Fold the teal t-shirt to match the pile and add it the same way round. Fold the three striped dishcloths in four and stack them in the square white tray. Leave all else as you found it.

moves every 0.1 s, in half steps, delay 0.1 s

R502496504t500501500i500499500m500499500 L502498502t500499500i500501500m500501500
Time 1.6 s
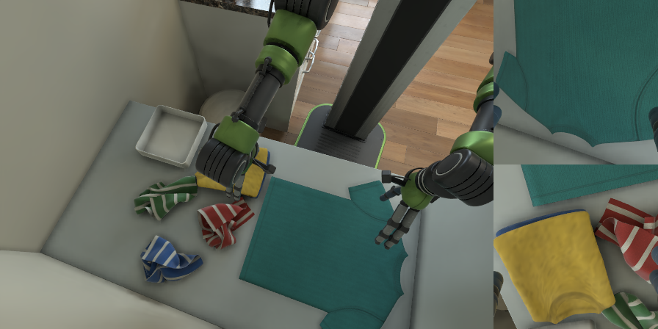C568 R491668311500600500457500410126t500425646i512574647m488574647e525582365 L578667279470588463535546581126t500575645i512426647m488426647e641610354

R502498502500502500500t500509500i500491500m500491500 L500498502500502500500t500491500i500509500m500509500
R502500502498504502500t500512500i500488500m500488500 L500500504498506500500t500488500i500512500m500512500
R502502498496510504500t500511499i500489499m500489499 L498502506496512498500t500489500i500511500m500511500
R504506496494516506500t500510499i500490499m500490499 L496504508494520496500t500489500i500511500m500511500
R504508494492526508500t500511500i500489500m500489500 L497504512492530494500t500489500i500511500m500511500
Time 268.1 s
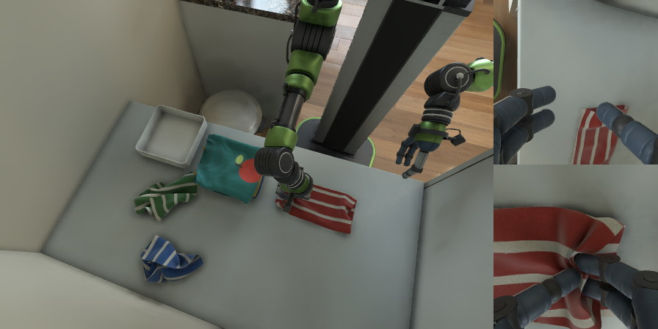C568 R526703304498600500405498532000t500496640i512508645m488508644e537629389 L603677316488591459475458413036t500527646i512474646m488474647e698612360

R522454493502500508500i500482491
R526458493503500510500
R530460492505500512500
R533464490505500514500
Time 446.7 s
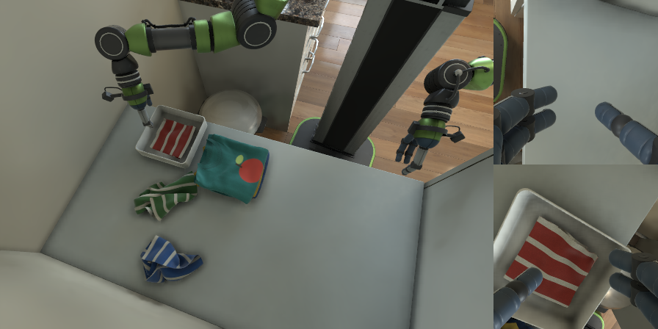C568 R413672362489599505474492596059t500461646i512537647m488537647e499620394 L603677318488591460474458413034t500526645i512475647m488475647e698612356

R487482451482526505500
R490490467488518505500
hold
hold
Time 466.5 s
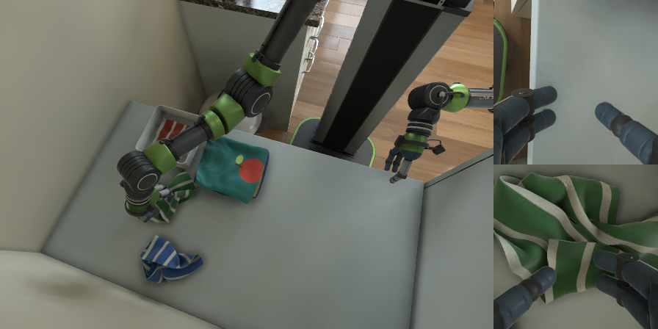C568 R423698296505599514557485581035t500473646i512525647m488525647e494646360 L604696318488591460474458413034t500526645i512475647m488475647e701651356

R492510498482502505500
R496516500484502505500
R500522500
R500526500
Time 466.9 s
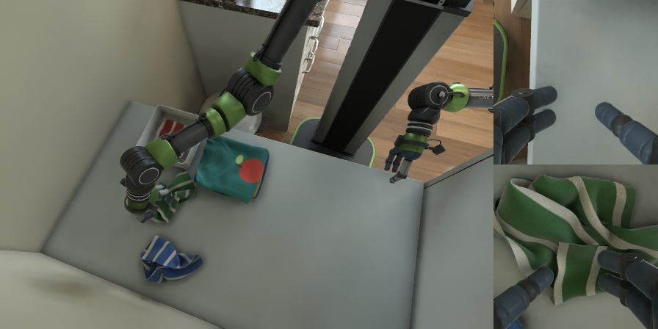C568 R422699295503600506558494581039t500471646i512527647m488527647e496649363 L604696318488591460474458413034t500526645i512475647m488475647e701651356

R502528500t500501500i500499500
R502520502t500505498i500496499m500497499
R504512504t500511497i500492498m500492498
R504504506t500519494i500485496m500485496
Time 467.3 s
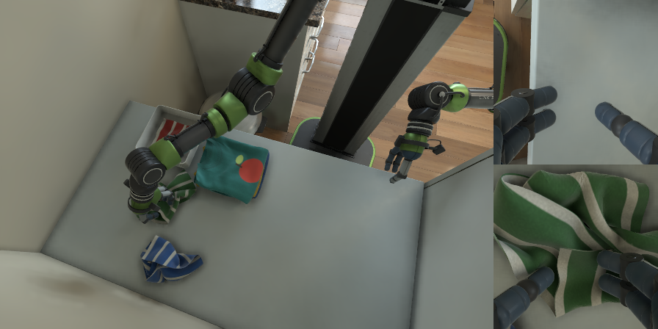C568 R422703295502600503558496581036t500473645i512526647m488527646e496650364 L604696318488591460474458413034t500526645i512475647m488475647e701651356

R504500508t500525490i500480494m500480494
R504498508500500498500t500520491i500483494m500483494
Rt500509497i500490498m500491498
R504498506t500498504i500499502m500499502
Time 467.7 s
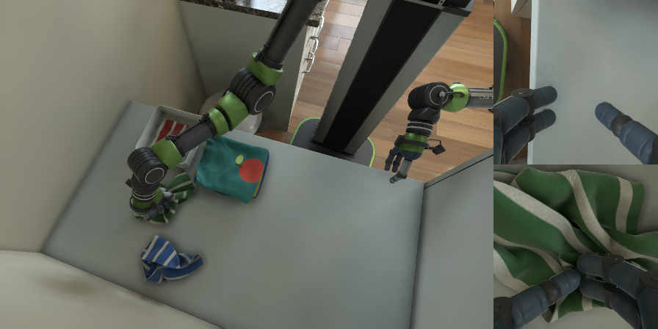C568 R422704296502600503558496581000t500498636i512507641m488508641e497651364 L604696318488591460474458413034t500526645i512475647m488475647e701651356

R504498506502500500500t500495505i500502502m500502503
R504498508t500493504i500504502m500504502
Rt500489505i500508503m500507503
R504498506t500488504i500510503m500509503
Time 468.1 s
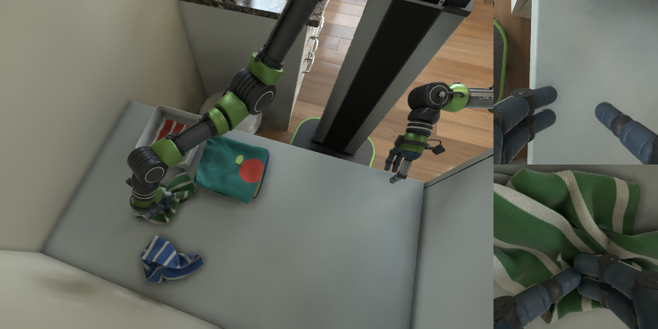C568 R423704296503600504558495581000t500494641i512508643m488508643e497651365 L604696318488591460474458413034t500526645i512475647m488475647e701651356

Rt500490504i500508503
hold
Rt500496502
Ri500501500
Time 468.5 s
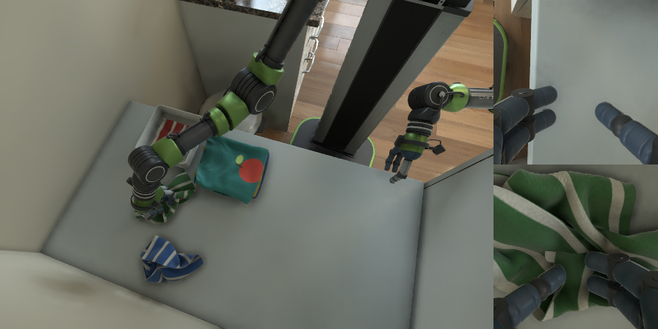C568 R423704297503600504558495581018t500481646i512517647m488517646e497651365 L604696318488591460474458413034t500526645i512475647m488475647e701651356

Rt500498500
hold
R500494500498498500500t500495500i500504500m500504501
R500486500496496502500t500497500i500501500m500502500
R498472498494492504500t500493500i500505500m500505500
R494462496494490506500t500497500m500504500
R486456493494486506500t500499500
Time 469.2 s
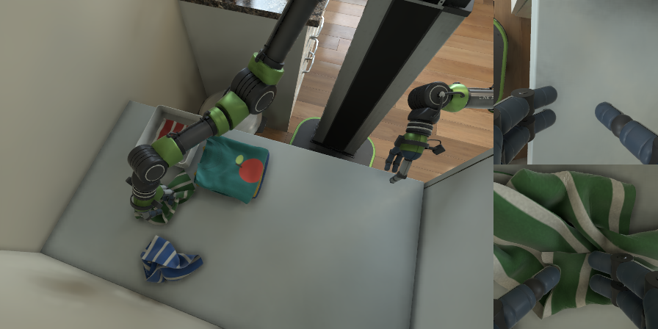C568 R423703296502600503557497582026t500476646i512520646m488520646e498652366 L604696318488591460474458413034t500526645i512475647m488475647e701651356

R473454492498484506500
R463456492500484506500t500501500
R455460491502484508500
R453466489502482508500
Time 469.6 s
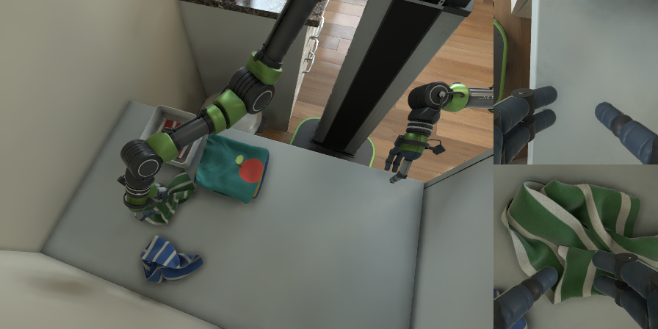C568 R420696295498600501550500586030t500475646i512523646m488523647e495650365 L604696318488591460474458413034t500526645i512475647m488475647e701651356

R453470489502480508500
R453474487502480508500
R451476487502480508500
R453482487502480508500
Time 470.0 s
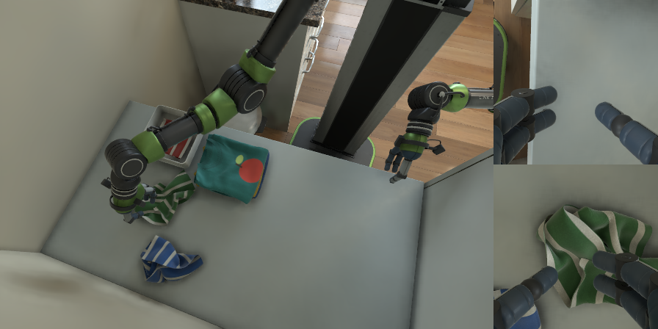C568 R412691293494600502541500591030t500475646i512523646m488523647e490644362 L604696318488591460474458413034t500526645i512475647m488475647e701651356

R461486490502484506500
R474492494502488504500
R486494497
hold
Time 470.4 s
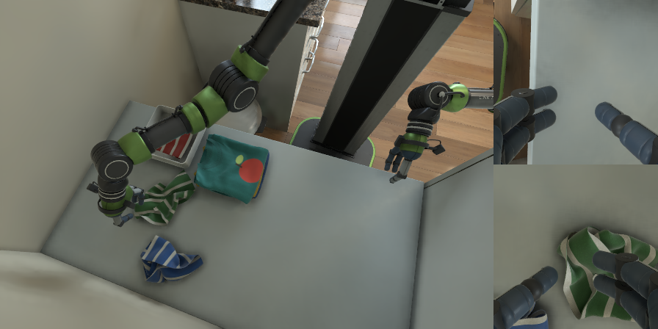C568 R405689291491600503533500594030t500475646i512523646m488523647e485638359 L604696318488591460474458413034t500526645i512475647m488475647e701651356

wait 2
Rt500502500i500499500m500499500
R502504498t500503499i500498500m500498500
R500510494500500502500t500507498i500495499m500495499
R499520490500500504500t500501500i500499500m500499500
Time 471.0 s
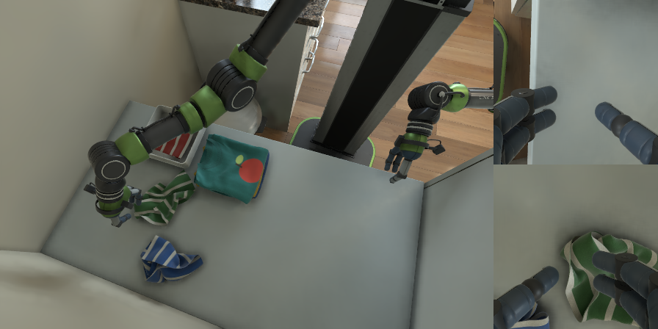C568 R404689291490599503532500595028t500477646i512522646m488522646e484637359 L604696318488591460474458413034t500526645i512475647m488475647e701651356

R499526488
R499530488500500506500t500497501
R499532490
R500534494m500501500
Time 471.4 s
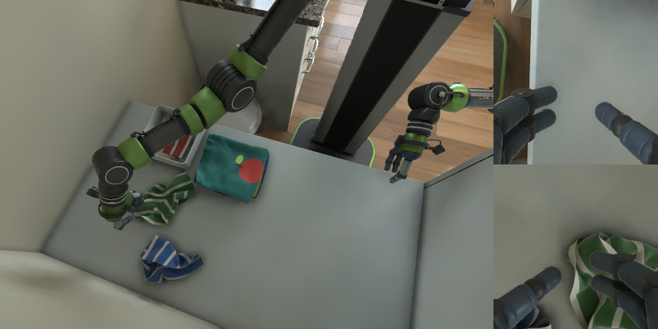C568 R404693289489599504531500595025t500478645i512521646m488521646e484636357 L604696318488591460474458413034t500526645i512475647m488475647e701651356

R500534498
R500536500500500502500
R502536502
R502532502
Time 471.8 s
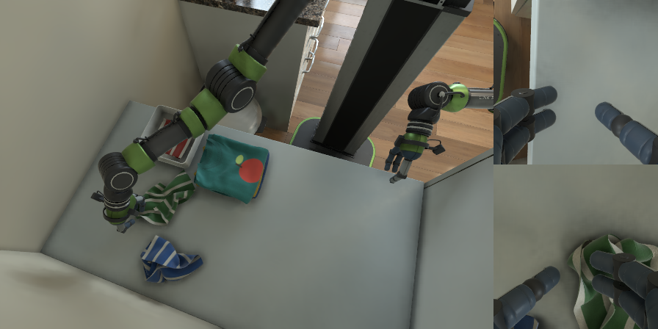C568 R404699288487599504531500595026t500477646i512521646m488521646e484635357 L604696318488591460474458413034t500526645i512475647m488475647e701651356

R502526502
R502516504t500505498i500497499m500497499
R502508506t500503500i500497500m500497500
R502502506t500505498i500497499m500497499
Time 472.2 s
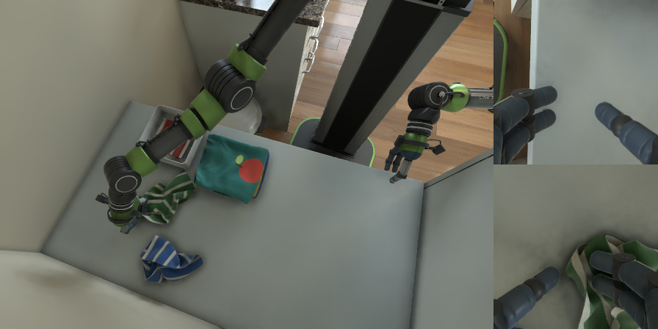C568 R404703288487599504531500595025t500478645i512520646m488521646e483634356 L604696318488591460474458413034t500526645i512475647m488475647e701651356

R504500508t500514495i500490497m500489497
Rt500502500i500499500m500499500
Rt500507498i500494499m500494499
Rt500511496i500490497m500490497
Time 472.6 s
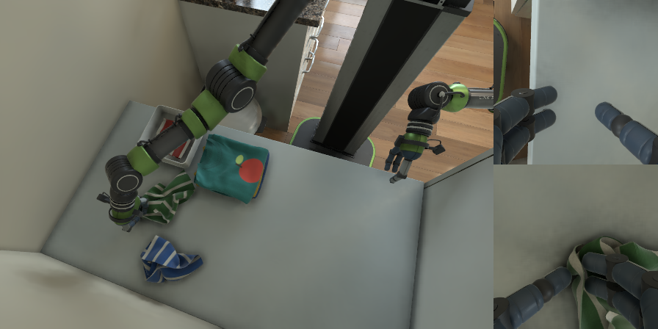C568 R404704289487599504531500595008t500488642i512514644m488514644e484635357 L604696318488591460474458413034t500526645i512475647m488475647e701651356

Rt500509497i500492498m500492498
Rt500502500i500497500m500497500
Rt500498502i500500501m500501501
Rt500497502i500501501m500502501
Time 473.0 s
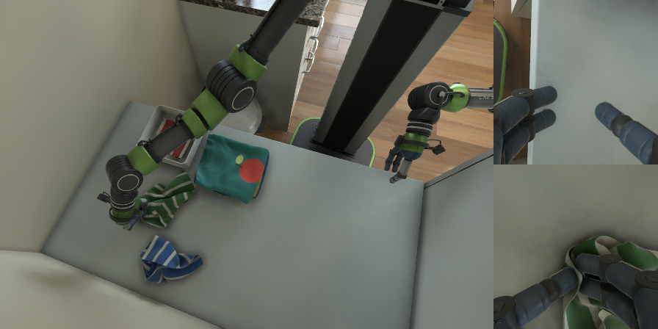C568 R404704289487599504532500595000t500494641i512509644m488509644e484636357 L604696318488591460474458413034t500526645i512475647m488475647e701651356

Rt500497502i500502501m500502501
Rt500497502i500502501m500502501
Rt500497501i500502501m500502501
Rt500498501
Rt500498501
Ri500502501m500501501
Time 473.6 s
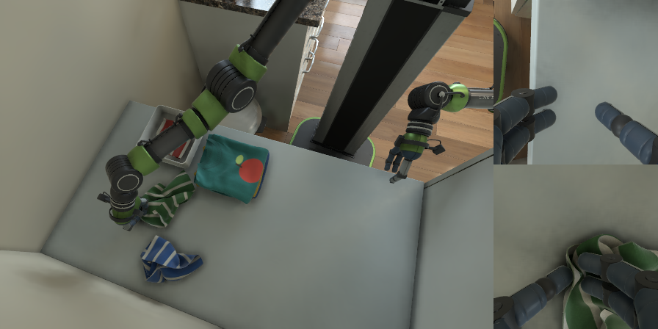C568 R404704289487599504531500595006t500488645i512511645m488512645e484636357 L604696318488591460474458413034t500526645i512475647m488475647e701651356

Rt500506498i500496499m500496499
Rt500517492i500488495m500488495
Rt500525485i500480490m500480490
Rt500521487i500481491m500482491
hold
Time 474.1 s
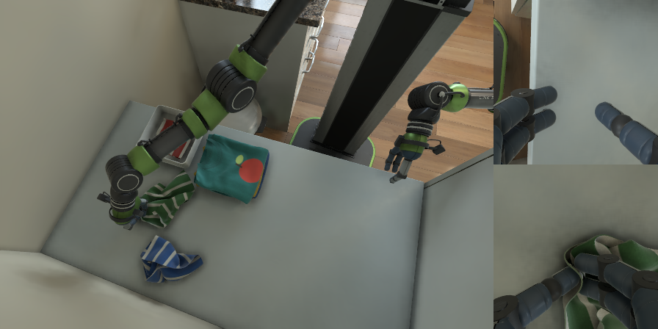C568 R404704289487599504532500595000t500495642i512508644m488507644e484636357 L604696318488591460474458413034t500526645i512475647m488475647e701651356

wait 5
R502492502
R504484502
R506474504
R508464506
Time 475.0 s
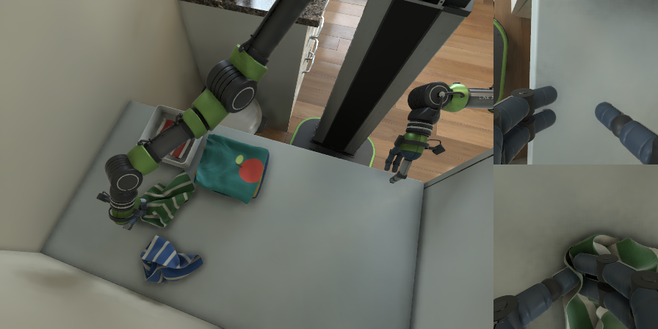C568 R404703289487599504532500595000t500495642i512507645m488506644e484636357 L604696318488591460474458413034t500526645i512475647m488475647e701651356

R508458506
R510456507
R513456509498498498500t500520488
R513456509496496498500
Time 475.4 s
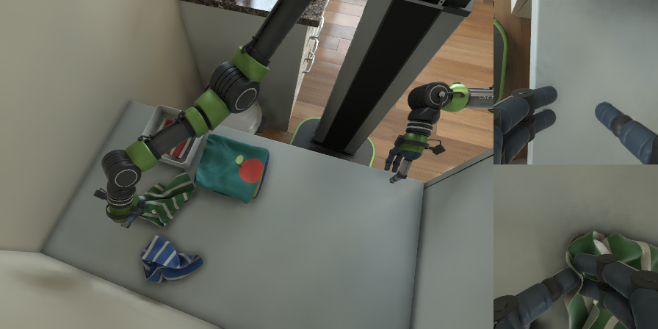C568 R405697290486599504531501595000t500495642i512507645m488506644e486638358 L604696318488591460474458413034t500526645i512475647m488475647e701651356

R513456511494494496500
R513458511494492496500
R515456513494492496500
R515458513494492496500
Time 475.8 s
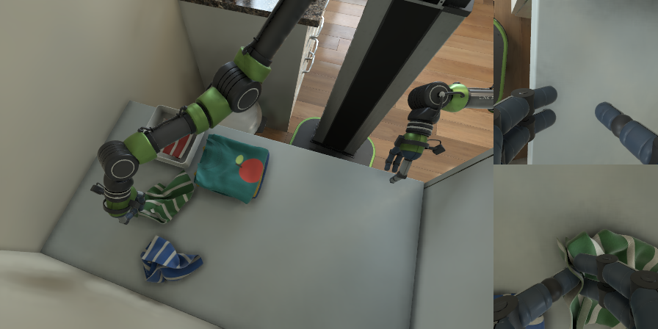C568 R407690291488599500528503596000t500495642i512507645m488506644e487641361 L604696318488591460474458413034t500526645i512475647m488475647e701651356

R515464511496494496500m500483492
R511472509496494496500
R506482508
hold
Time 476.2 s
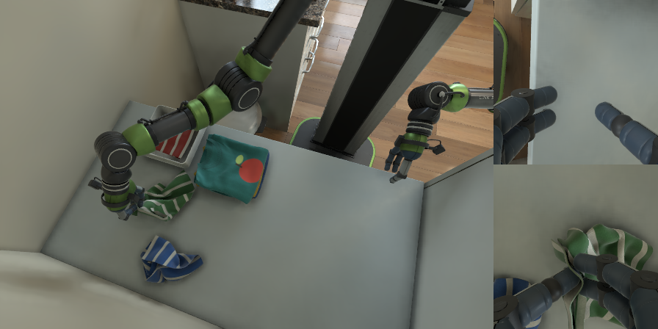C568 R409685293490599497525505597000t500495642i512507645m488506644e488643362 L604696318488591460474458413034t500526645i512475647m488475647e701651356

hold
R502496502
hold
hold
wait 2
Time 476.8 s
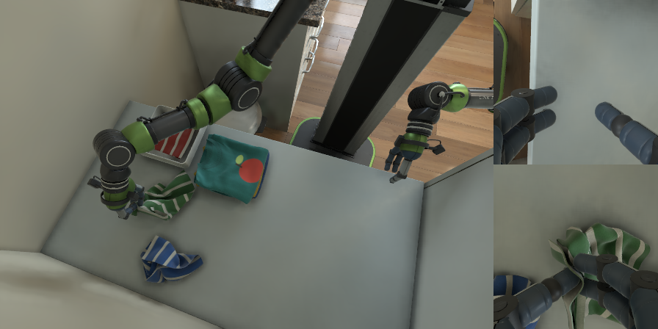C568 R409685293490599497524505597000t500495642i512507645m488506644e488643363 L604696318488591460474458413034t500526645i512475647m488475647e701651356

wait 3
R500492500
R500482500
R502466498498498500500
R504450498496498500500
R506430496494496498500
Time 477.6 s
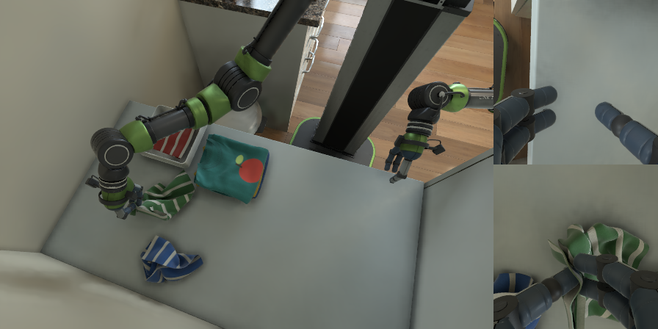C568 R409682293490599497524506597000t500495642i512507645m488506644e487642363 L604696318488591460474458413034t500526645i512475647m488475647e701651356

R508416494494496498500
R512408493494494498500
R518408491492494498500
R521414491492494498500
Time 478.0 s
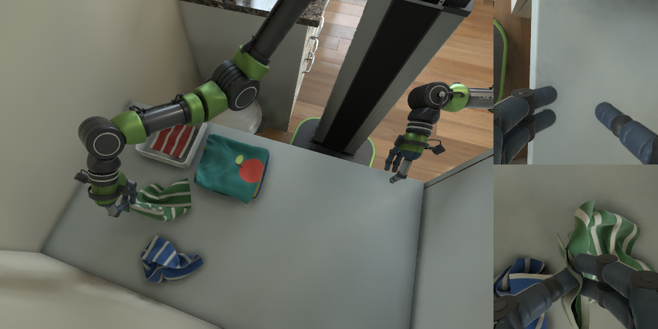C568 R410670291491599493522509597000t500495642i512507645m488506644e486641362 L604696318488591460474458413034t500526645i512475647m488475647e701651356

R523420491492494498500
R528434492494494498500
R532448492494492498500
R541460490494490496500
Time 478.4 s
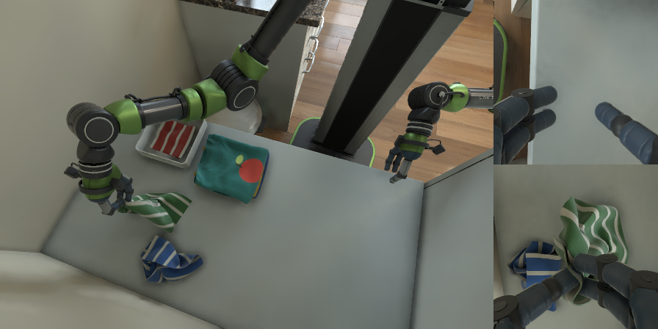C568 R414658290492599489519513597000t500495642i512507645m488506644e485639361 L604696318488591460474458413034t500526645i512475647m488475647e701651356

R549468487496490496500
R565472484496488496500
R575476484498488496500
R587478481498488496500
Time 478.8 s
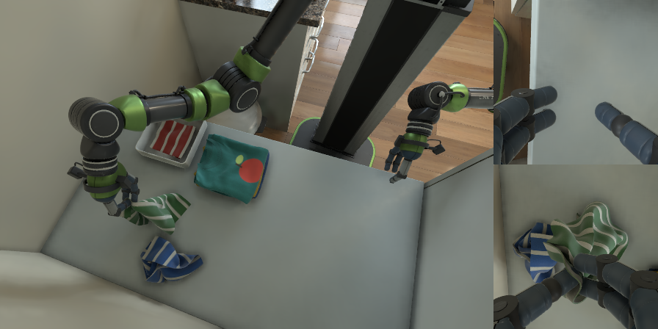C568 R421653287494599486514515598000t500495642i512507645m488506644e487640360 L604696318488591460474458413034t500526645i512475647m488475647e701651356

R593480481498488496500
R599484480498488496500
R599486480496488496500
R597490480498488496500
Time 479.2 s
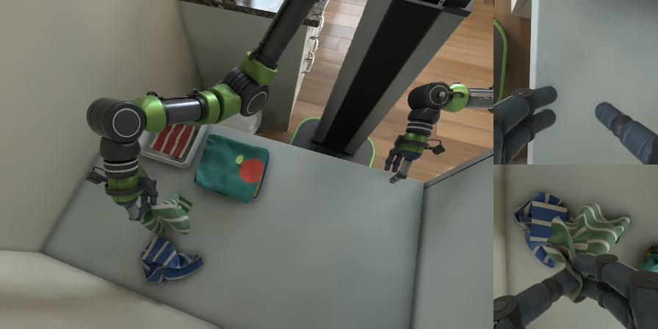C568 R436650284497599484508516598000t500495642i512507645m488506644e492644359 L604696318488591460474458413034t500526645i512475647m488475647e701651356

R593492483498488496500
R591498483500488496500
R587502485500488498500
R585508485502488498500
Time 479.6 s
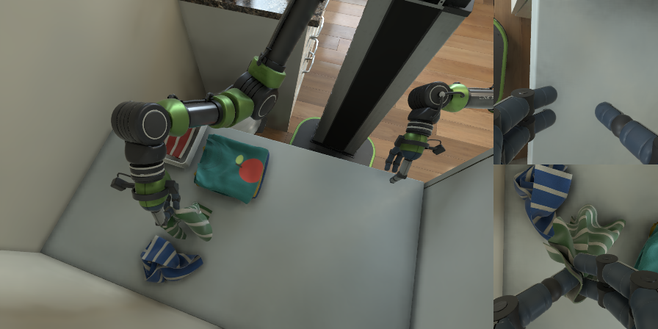C568 R450650281499599483502517599000t500495642i512507645m488506644e498648359 L604696318488591460474458413034t500526645i512475647m488475647e701651356

R585510487502486500500
R583514487502486500500
R586518489502486500500
R584522489502488498500
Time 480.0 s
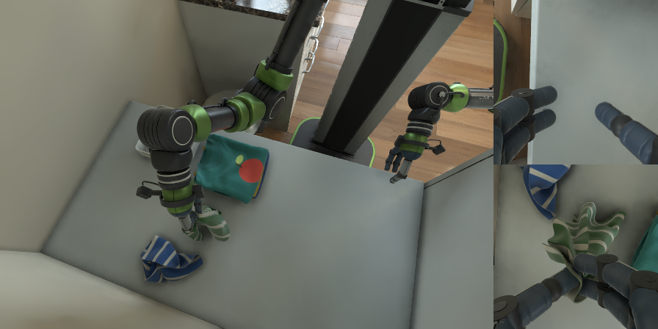C568 R463651279500599484495516599000t500495642i512507645m488506644e504651358 L604696318488591460474458413034t500526645i512475647m488475647e701651356

R584528489502488498500
R582530489502488498500
R578532491502488500500
R568530494502490500500
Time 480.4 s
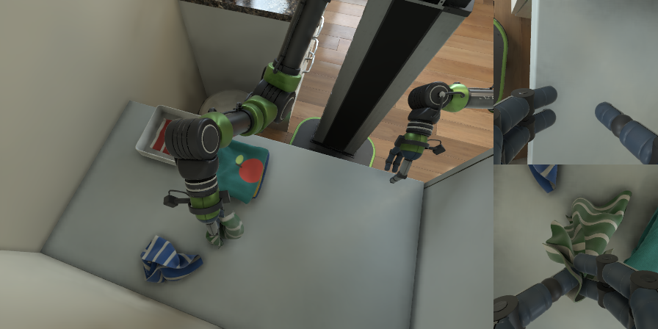C568 R476656277502599485488515598000t500495642i512507645m488506644e511655359 L604696318488591460474458413034t500526645i512475647m488475647e701651356

R558526495502492500500
R542520498500494500500
R528514498500496500500
R516508501
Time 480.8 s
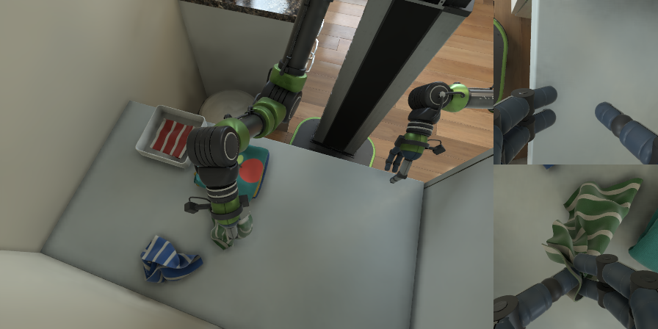C568 R484660276502599486484514598000t500495642i512507645m488506644e516657361 L604696318488591460474458413034t500526645i512475647m488475647e701651356

hold
hold
hold
R500498502
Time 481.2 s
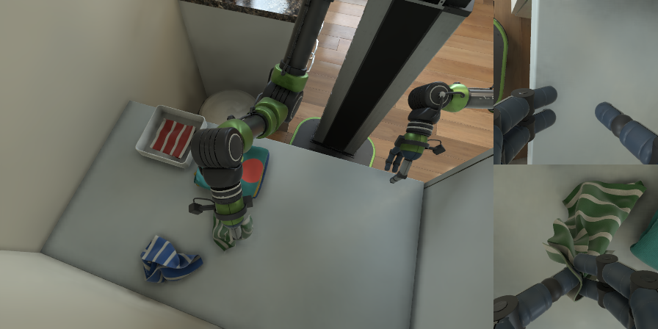C568 R486661275502599486484514598000t500495642i512507645m488506644e517658361 L604696318488591460474458413034t500526645i512475647m488475647e701651356

hold
hold
hold
hold
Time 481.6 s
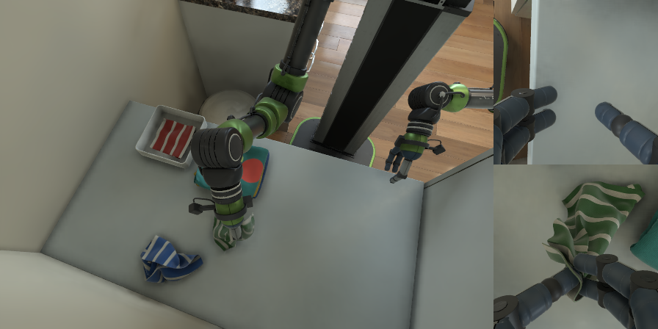C568 R486661275502599486484514598000t500495642i512507645m488506644e517658361 L604696318488591460474458413034t500526645i512475647m488475647e701651356

R498498502
hold
hold
L500498502
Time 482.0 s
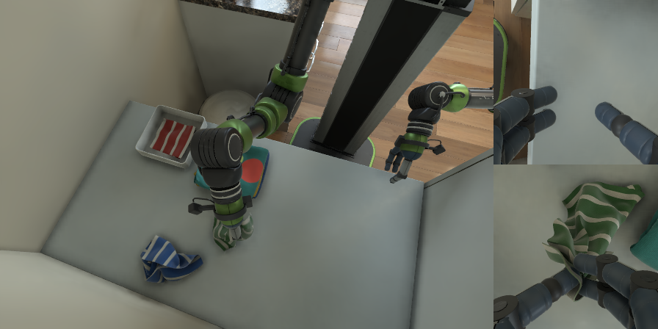C568 R486661275502599486484514598000t500495642i512507645m488506644e517658361 L604696318488591460474458413034t500526645i512475647m488475647e701651356

R500492502e500494500 L500492502e500494502
R500480502e500482500 L500482502e500482502
R500466502e500466500 L500466502e500466502
R500450504e500452500 L500450502e500452502
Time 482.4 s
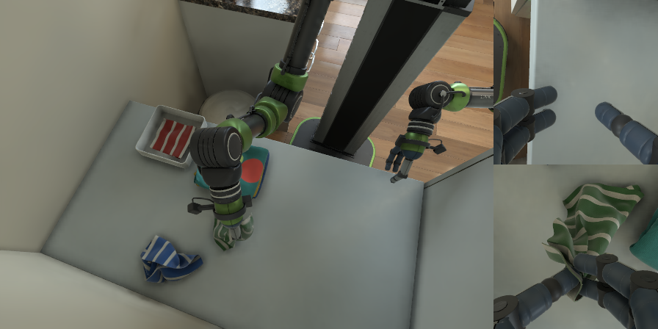C568 R485659275502599486484514598000t500495642i512507645m488506644e517657361 L604695318488591460474458413034t500526645i512475647m488475647e701650356

R500436504e498442496 L500436502e500444502
R500430504e498438494 L500430502e500442502
R500430502e498438494 L500432502e500442502
R500436502e498440496 L500438502e500442502
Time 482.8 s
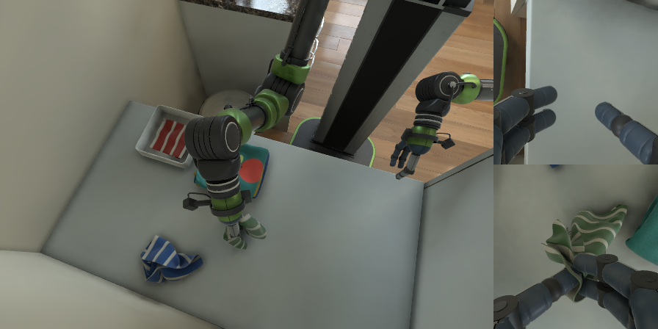C568 R485650276502599486484514598000t500495642i512507645m488506644e517649361 L604685318488591460474458413034t500526645i512475647m488475647e701642356

R500438502e500440498 L500440502e500442502
R502440502e500440498 L500440502e500442500
R502440502e500440498 L500440502e500442500
R502440502e500440498 L500440502e500442500
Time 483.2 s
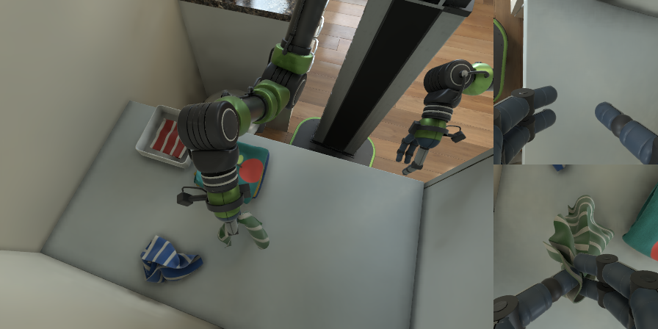C568 R485641276502599486484514598000t500495642i512507645m488506644e517640360 L604676318488591460474458413034t500526645i512475647m488475647e701633356

R500440502e500442500 L500442502e500442502
R500440502e500440498 L500440502e500442502
R500440502e500440500 L500440502e500442502
R500440502e500440500 L500440504e500440502
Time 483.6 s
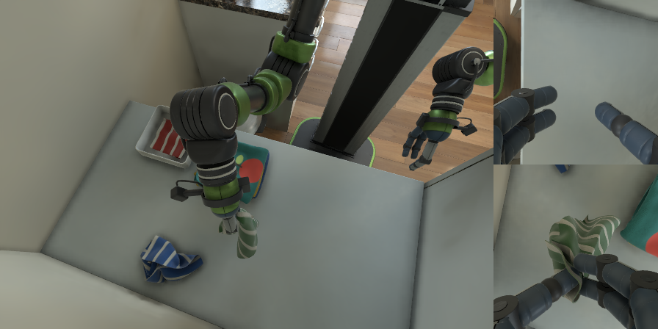C568 R486631276502599486484514598000t500495642i512507645m488506644e517631360 L604667318488591460474458413034t500526645i512475647m488475647e701624356

R500440502e500440500 L500440504e500440500
R500444502e500442502 L500444504e500440502
R500454502e502446504 L502454502e500442502
R500468502e502460504 L502470502e500458504
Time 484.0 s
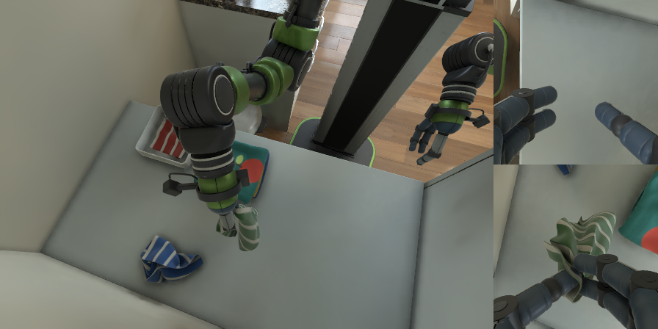C568 R486623275502599486484514598000t500495642i512507645m488506644e517622361 L604658318488591460474458413034t500526645i512475647m488475647e701615356

hold
L500494502
hold
hold
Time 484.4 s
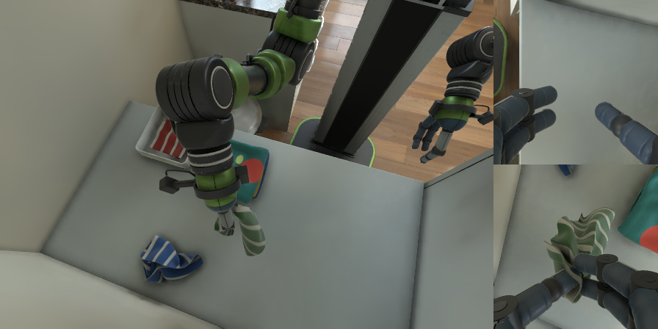C568 R485620275502599486484514598000t500495642i512507645m488506644e517617361 L604655318488591460474458413034t500526645i512475647m488475647e701610356

hold
hold
hold
hold
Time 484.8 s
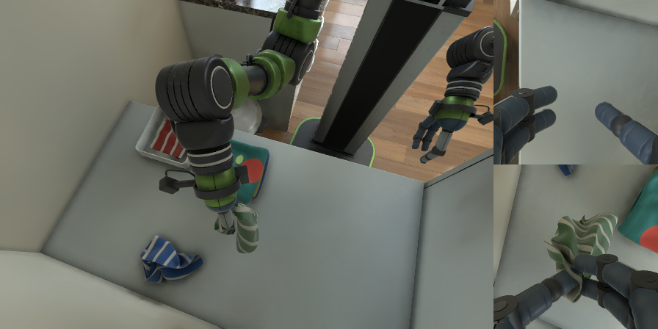C568 R485620275502599486484514598000t500495642i512507645m488506644e517617361 L604655318488591460474458413034t500526645i512475647m488475647e701610356

hold
hold
hold
hold
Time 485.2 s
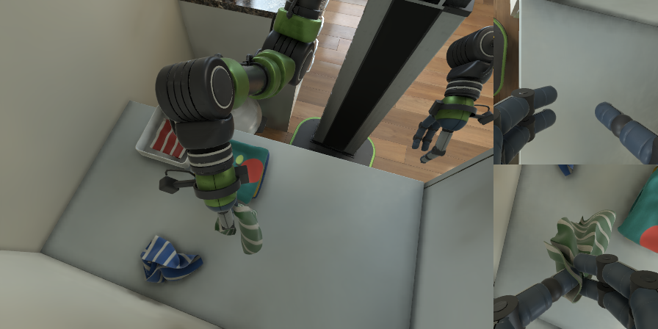C568 R485620275502599486484514598000t500495642i512507645m488506644e517617361 L604655318488591460474458413034t500526645i512475647m488475647e701610356

hold
hold
hold
hold
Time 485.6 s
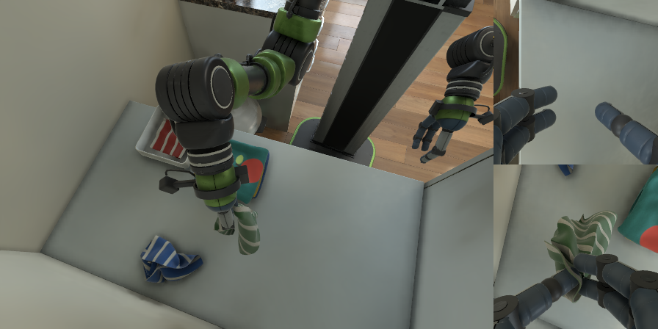C568 R485620275502599486484514598000t500495642i512507645m488506644e517617361 L604655318488591460474458413034t500526645i512475647m488475647e701610356

hold
hold
hold
hold
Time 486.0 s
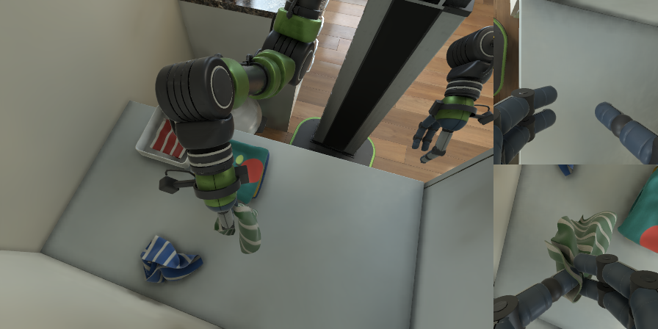C568 R485620275502599486484514598000t500495642i512507645m488506644e517617361 L604655318488591460474458413034t500526645i512475647m488475647e701610356

hold
hold
hold
hold
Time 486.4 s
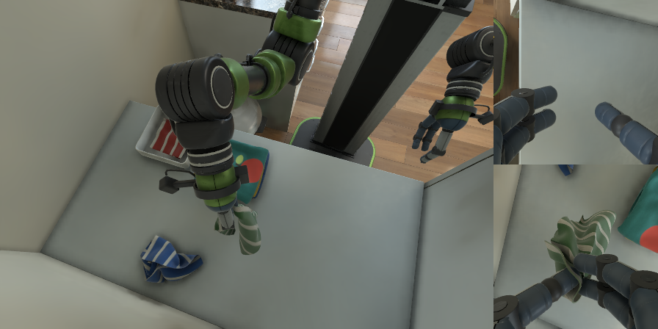C568 R485620275502599486484514598000t500495642i512507645m488506644e517617361 L604655318488591460474458413034t500526645i512475647m488475647e701610356

hold
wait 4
R502498504 L496498500t500501500i500499500m500499500
L490498499502500500500t500502500i500498500m500498500
R506498506 L478500493504500502500i500498500
